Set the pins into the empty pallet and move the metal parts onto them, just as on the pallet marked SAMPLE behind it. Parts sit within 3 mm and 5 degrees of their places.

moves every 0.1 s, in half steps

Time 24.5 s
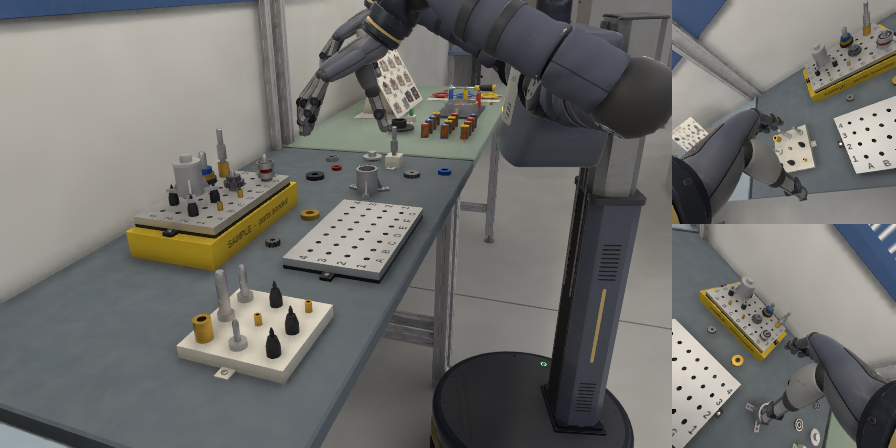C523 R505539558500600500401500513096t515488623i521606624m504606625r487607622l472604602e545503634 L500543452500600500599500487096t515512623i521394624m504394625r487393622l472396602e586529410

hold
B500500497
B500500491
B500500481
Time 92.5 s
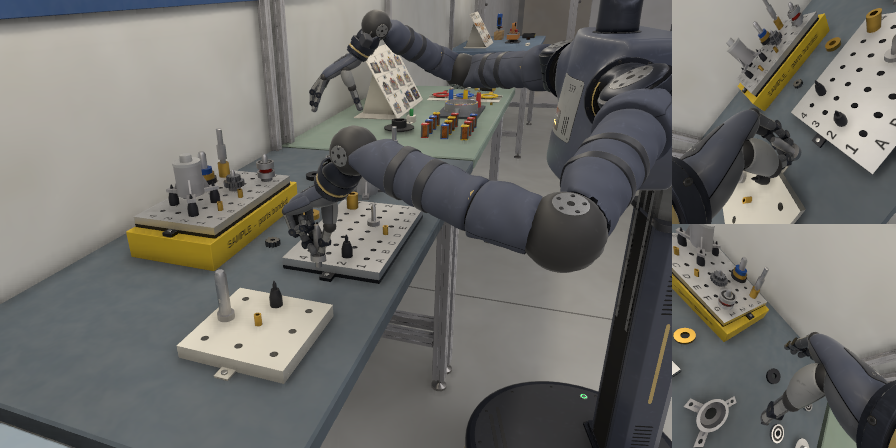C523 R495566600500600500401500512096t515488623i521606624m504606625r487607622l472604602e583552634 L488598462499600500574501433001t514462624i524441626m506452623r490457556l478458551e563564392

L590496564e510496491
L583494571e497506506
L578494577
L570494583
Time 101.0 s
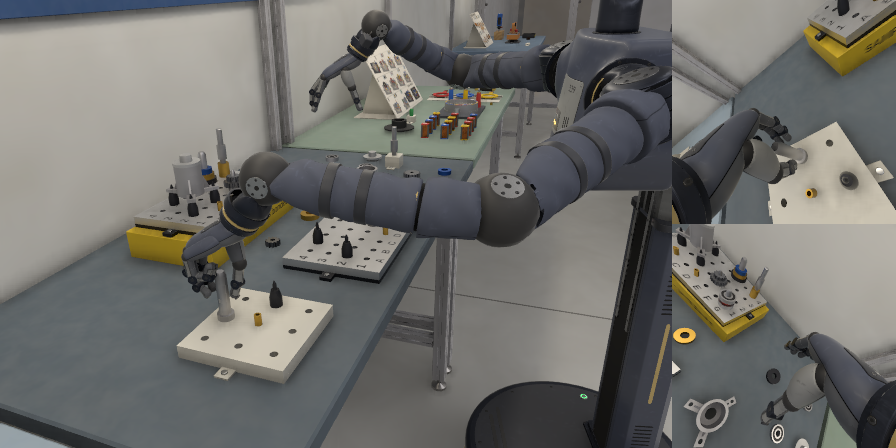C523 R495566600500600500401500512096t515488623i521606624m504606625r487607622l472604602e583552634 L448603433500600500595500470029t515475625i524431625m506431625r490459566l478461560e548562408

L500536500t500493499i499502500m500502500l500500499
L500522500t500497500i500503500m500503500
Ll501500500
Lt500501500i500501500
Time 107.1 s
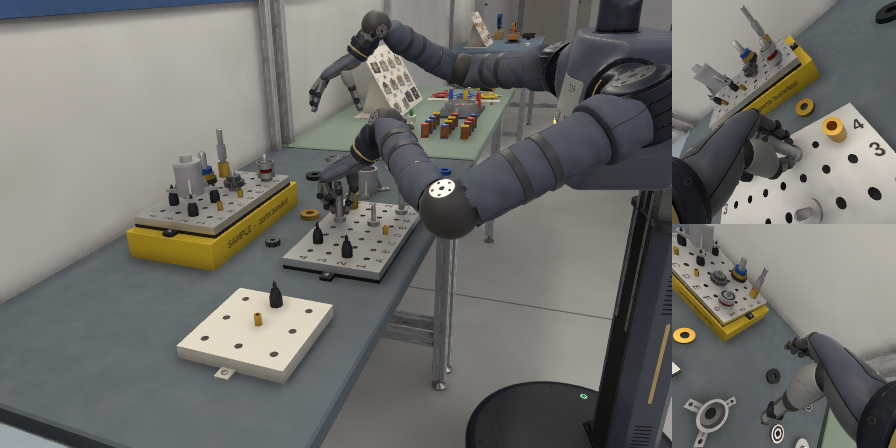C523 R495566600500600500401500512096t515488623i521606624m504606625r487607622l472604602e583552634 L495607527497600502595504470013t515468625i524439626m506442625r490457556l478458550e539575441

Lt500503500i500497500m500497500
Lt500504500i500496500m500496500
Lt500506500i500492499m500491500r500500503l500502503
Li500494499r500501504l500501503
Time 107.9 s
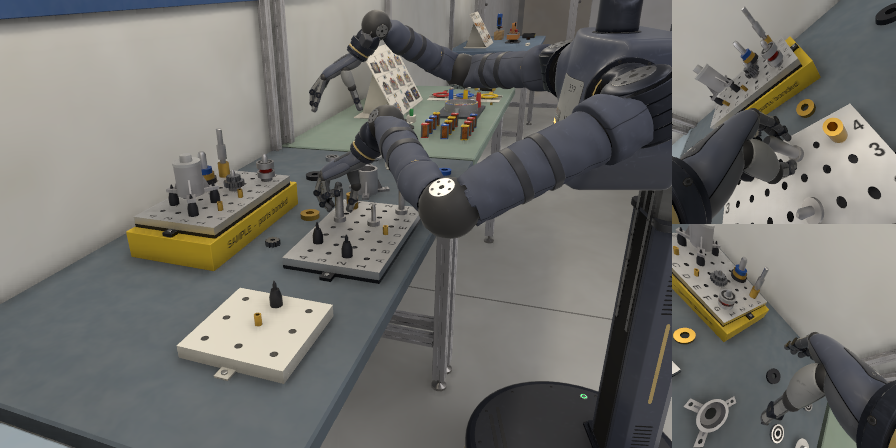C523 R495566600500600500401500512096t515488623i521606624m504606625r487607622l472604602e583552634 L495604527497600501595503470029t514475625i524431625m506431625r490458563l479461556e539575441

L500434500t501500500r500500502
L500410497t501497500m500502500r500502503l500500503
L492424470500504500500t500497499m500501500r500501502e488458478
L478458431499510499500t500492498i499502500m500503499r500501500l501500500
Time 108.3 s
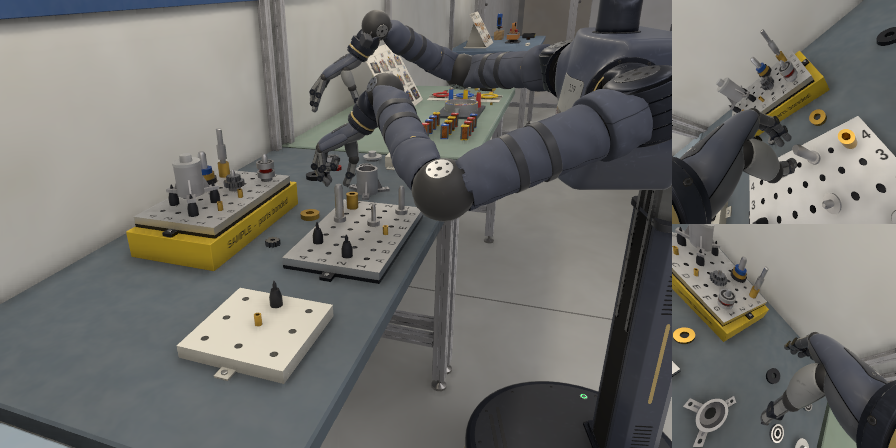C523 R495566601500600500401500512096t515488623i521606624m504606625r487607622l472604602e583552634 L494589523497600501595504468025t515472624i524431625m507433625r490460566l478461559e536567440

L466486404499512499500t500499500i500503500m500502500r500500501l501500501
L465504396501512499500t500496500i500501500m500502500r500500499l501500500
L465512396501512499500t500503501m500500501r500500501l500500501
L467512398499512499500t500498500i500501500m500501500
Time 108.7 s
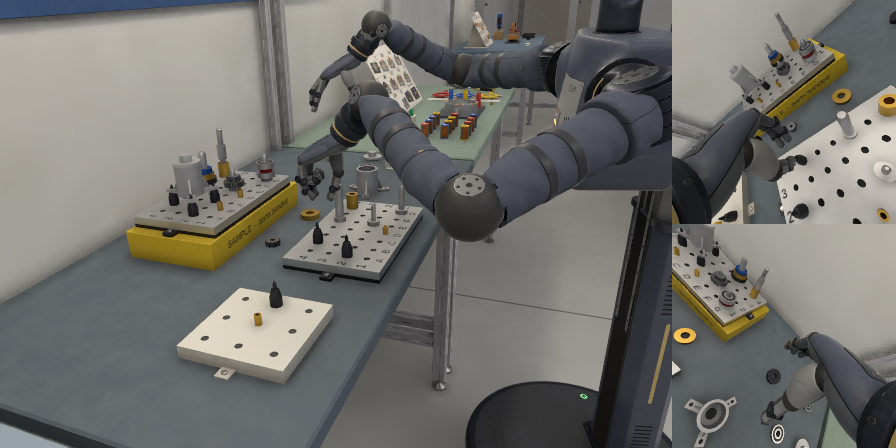C523 R495565600500600500401500512096t515488623i521606624m504606625r487607622l472604602e583552634 L486589500498600502591503459022t515470624i524433625m507434625r490460566l479461559e542566422

L465512399499512499500t500502500m499500500e536492424
L465514399500512500500e537490431
L467512398500512500500
L465512396499512499500
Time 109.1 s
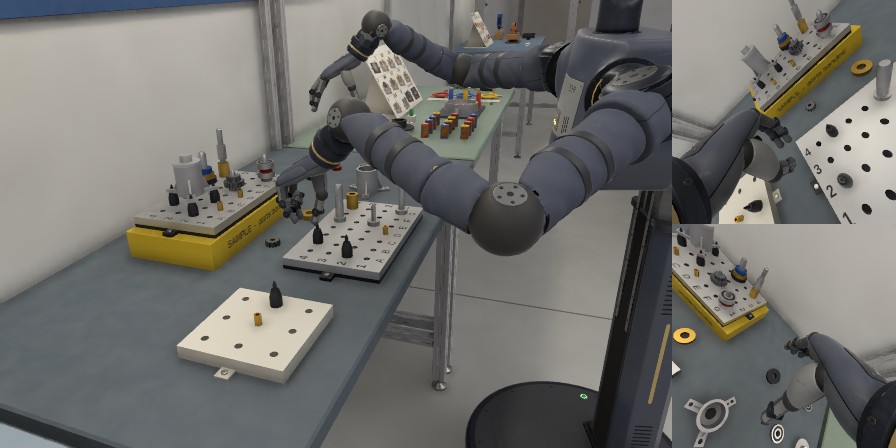C523 R495565600500600500401500512096t515488623i521606624m504606625r487607622l472604602e583552634 L479592477498600501587502451022t515471624i524434625m506435625r490460566l479461560e550565407

L467512398499512499500m501500500
L465512399500512500500
L465512399500512500500
L467512398499512499500
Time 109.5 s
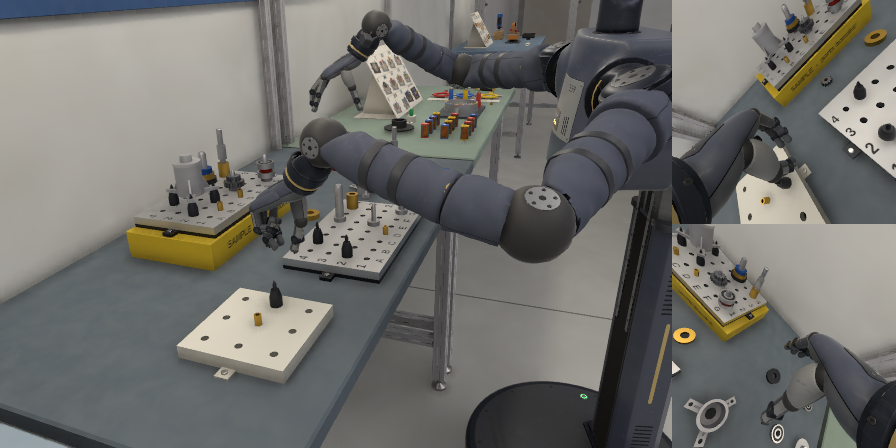C523 R495566600500600500401500512096t515488623i521606624m504606625r487607622l472604602e583552634 L471595455499600501582501443022t515471624i524434625m507435625r490460566l479461560e556563399

L467514398499514499500
L468516399500514500500
L469524406499512501500
L471536418497510500500
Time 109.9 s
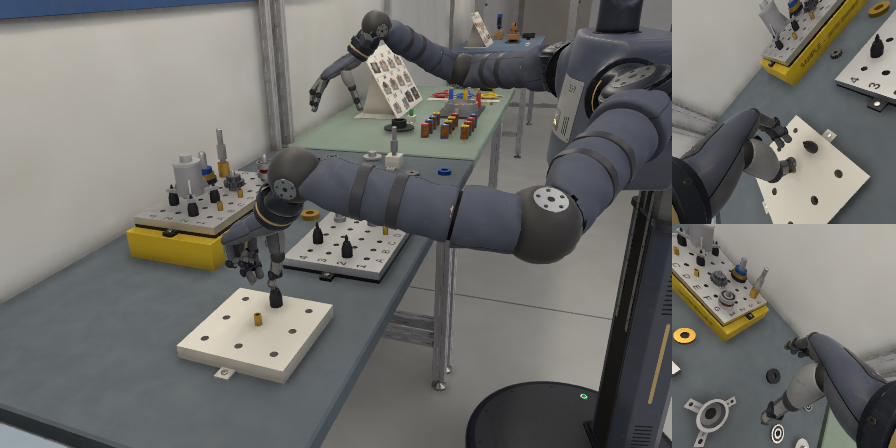C523 R495565600500600500401500512096t515488623i521606624m504606625r487607622l472604602e583552634 L464600433500600501576500435022t515471624i524434625m507435625r490460566l479461560e557563397

L480538445500508500500
L491534473500506500500
L498522491
hold
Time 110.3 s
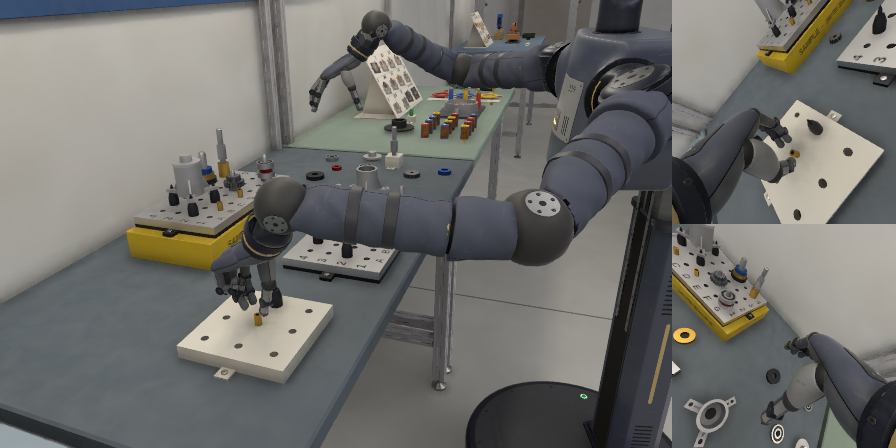C523 R495566600500600500401500512096t515488623i521606624m504606625r487607622l472604602e583552634 L462606427500600501574500432022t515471624i524434625m507435625r490460566l479461560e556565399

L500500500
hold
hold
L500510500
L499524499t500499500m500502500e503502500
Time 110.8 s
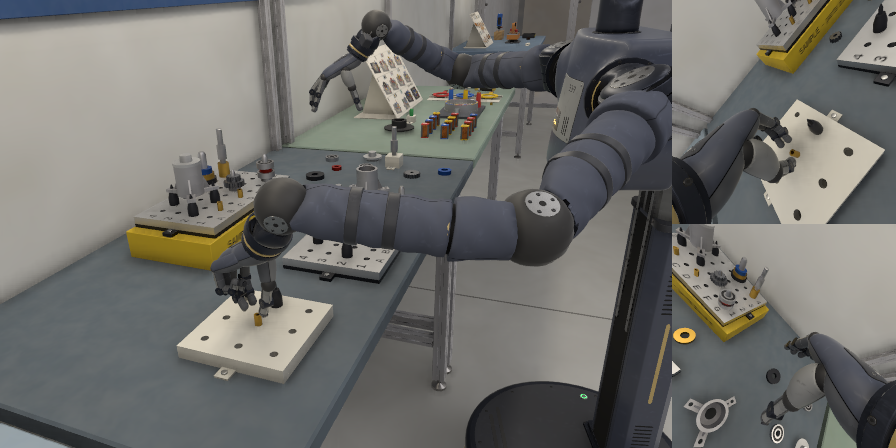C523 R495566600500600500401500512096t515488623i521606624m504606625r487607622l472604602e583552634 L462606427500600501574500433022t515471624i524434625m507435625r490460566l479461560e556565399

L500528500m500501500
L500522500t500495499i500502500m500502499r500500497l500500498
L500514500t500497500i500504500m500502500r500500499l501500500
Lt500498500i500501500
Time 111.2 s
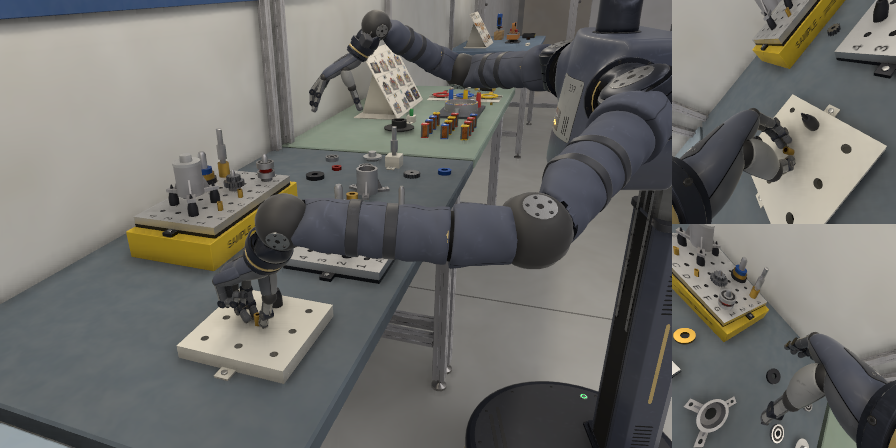C523 R495566600500600500401500512096t515488623i521606624m504606625r487607622l472604602e583552634 L462612427500600501574500433016t515468624i524436625m507437625r490460565l479461559e556566400

Lt500502501m500500501r500500501l500500501
Lt500497500i500504500m500505500
Lt500497500i500504500
Lt500496500i500504500m500506500
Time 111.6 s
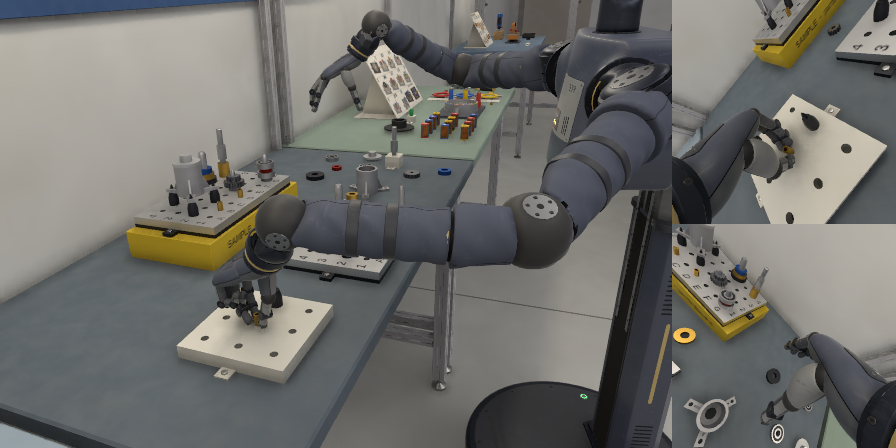C523 R495566600500600500401500512096t515488623i521606624m504606625r487607622l472604602e583552634 L462612427500600501574500433010t515466624i524440625m507442625r490460566l478461560e556566400

Lt500497500i500504500m500505500
Lt500496500i500504500m500505500
Lt500501500i500504500m500506500
Lt500499500i500501500m500501500
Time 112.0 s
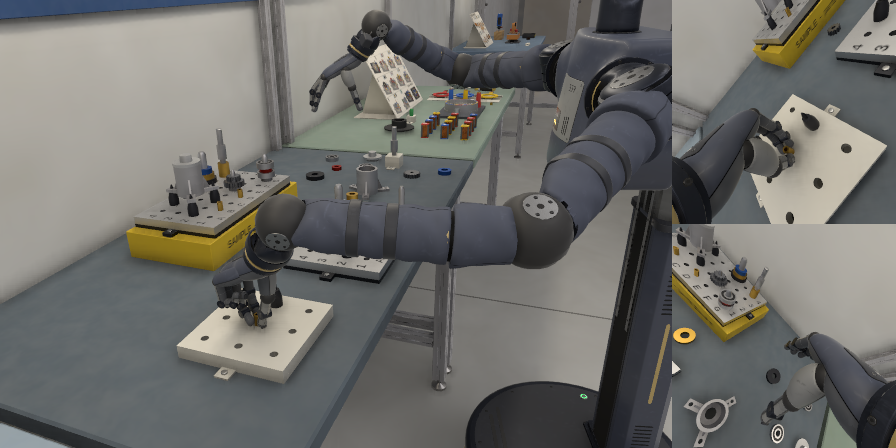C523 R495566600500600500401500512096t515488623i521606624m504606625r487607622l472604602e583552634 L462611427500600501574500433006t515466625i524443626m507447626r490460566l478461560e556566400

Lt501493498i499502499m499501498r500500498l501500498
Lt501493498i499501499m499500499r500500497
Lt500493498i499502499m500502499l501500497
Lt500495499i500504499r500500497
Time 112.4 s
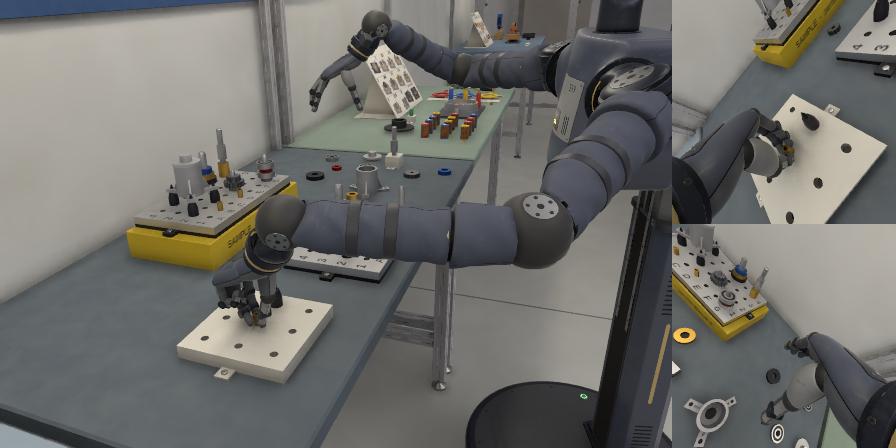C523 R495565600500600500401500512096t515488623i521606624m504606625r487607622l472604602e583552634 L462611427500600501574500433004t515464624i523442625m506447625r490460563l479461557e556566400

Ll500500498
Lr500499498l500499498
L500496500
L500486500
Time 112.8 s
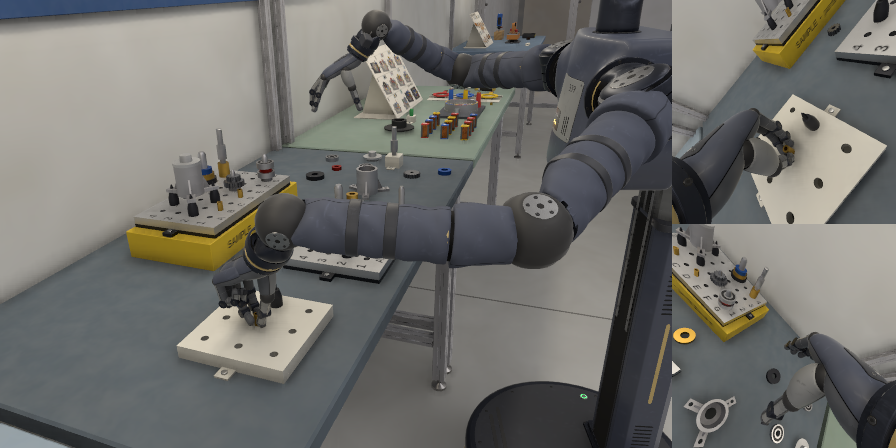C523 R495566600500600500401500512096t515488623i521606624m504606625r487607622l472604602e583552634 L462611427500600501574500433004t515464624i524443625m507447625r490459561l479460555e556566400

L501472501t501494498i499503499r500499499
L507458505499502501500l500500499
L521454511497504500500r500499499
L550458528497508497500i499504499
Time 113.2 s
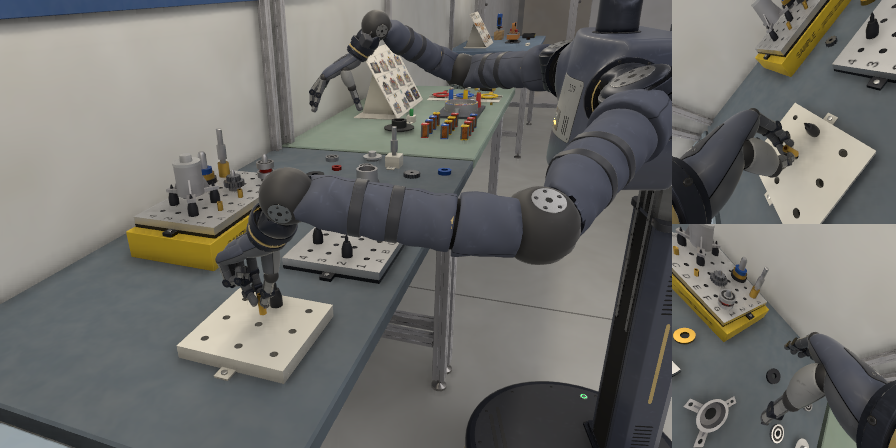C523 R495566600500600500401500512096t515488623i521606624m504606625r487607622l472604602e583552634 L465602429500600499572499431003t515463624i524443626m507447625r490458560l479460554e557563398

L572466543497512497500
L584480554499512496500
L588492561499512496500
L585498566496512496500
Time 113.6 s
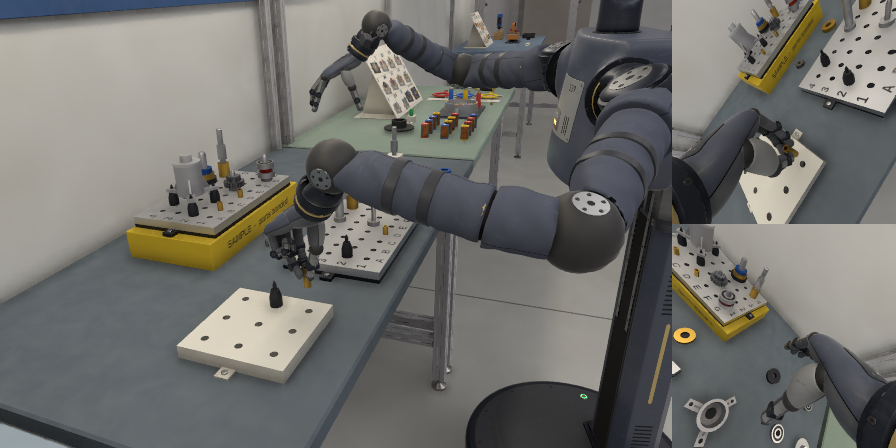C523 R495565600500600500401500512096t515488623i521606624m504606625r487607622l472604602e583552634 L484598441502600497566496425003t515463624i524443626m507447625r490458560l479460554e566562390

L579498572496512496500e516492485
L571498578497514494500
L565498587499514496500
L558498591497512497500
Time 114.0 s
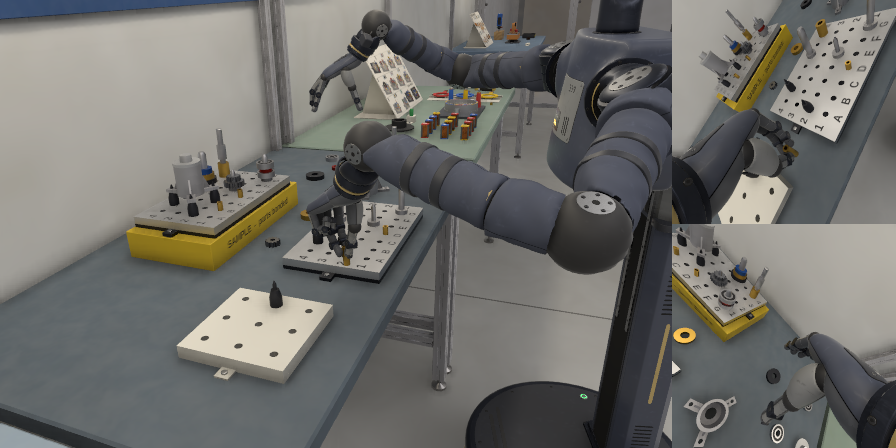C523 R495565600500600500401500512096t515488623i521606624m504606625r487607622l472604602e583552634 L499598459504600493558492419003t515463624i524443626m507447625r490458560l479460554e567562388

L551498594496512496500
L542498597497512497500
L536506597497512497500
L531518591497512497500
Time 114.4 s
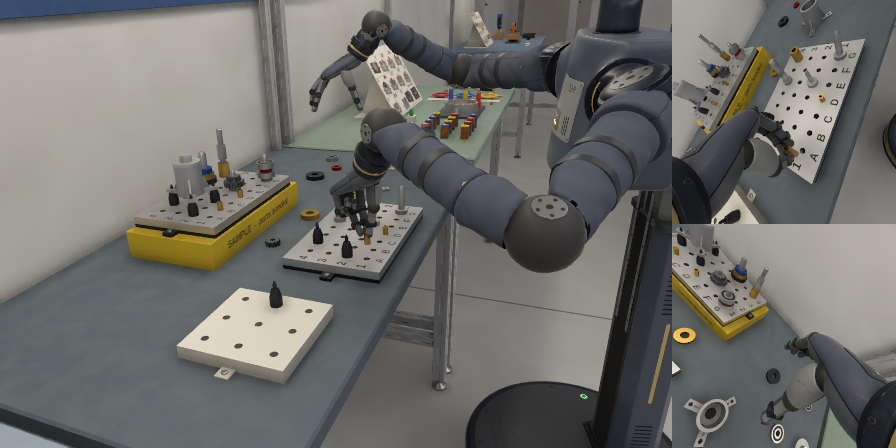C523 R495565600500600500401500512096t515488623i521606624m504606625r487607622l472604602e583552634 L507598478506599491551489415003t515463624i524443626m507447625r490458560l479460554e559566397

L525526575497510497500
L515530543499506499500i498505498m500501500r500500499
L506526519500504500500e495506510
L501514504
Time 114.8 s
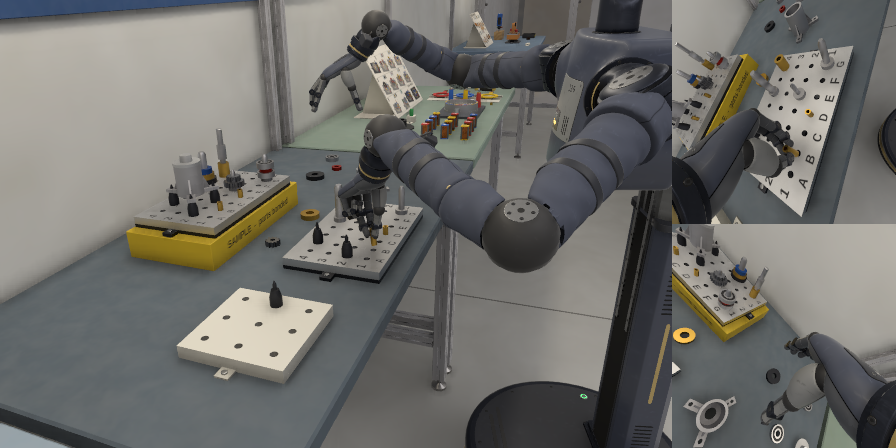C523 R495566600500600500401500512096t515488623i521606624m504606625r487607622l472604602e583552634 L511604489506599489546487412003t515464624i523443626m507447625r490458559l479460554e554570404

hold
hold
hold
L501506499501500501500
L500512497506500503500
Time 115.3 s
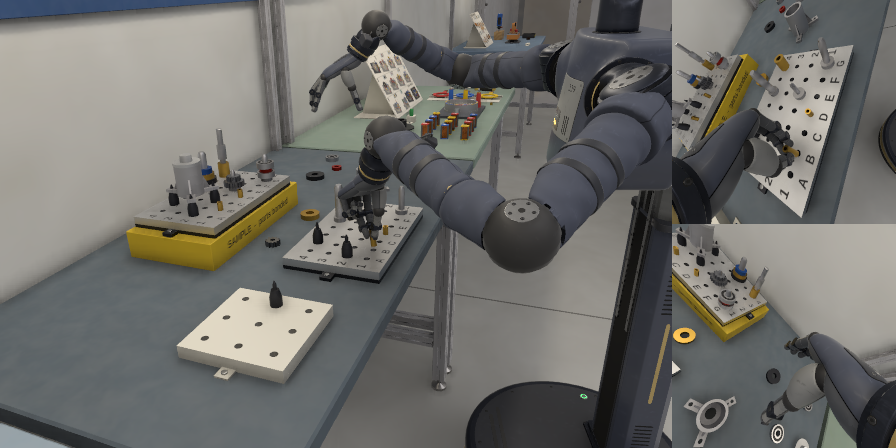C523 R495566600500600500401500512096t515488623i521606624m504606625r487607622l472604602e583552634 L511605489505599489546488412004t515464624i523443625m507447625r490458559l479460554e555570403

L500512497
L500508500
L498506504
L498504507501500501500
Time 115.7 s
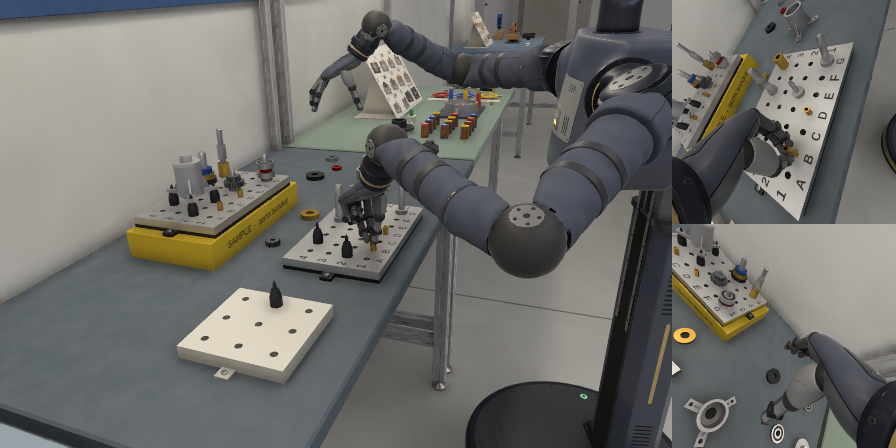C523 R495565600500600500401500512096t515488623i521606624m504606625r487607622l472604602e583552634 L511607489505600491546490412004t515464624i523443625m507447625r490458559l479460554e556571403

L501504499512500508500
L506506489525500513500
L508504488519500509500
hold
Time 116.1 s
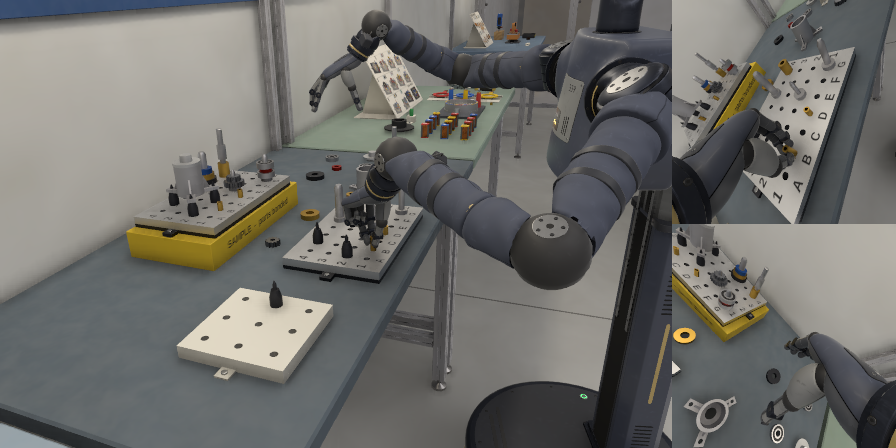C523 R495565600500600500401500512096t515488623i521606624m504606625r487607622l472604602e583552634 L511608488498600503546504411004t515464624i523443625m507447625r490458559l479460554e562572397

L499500501
hold
hold
hold
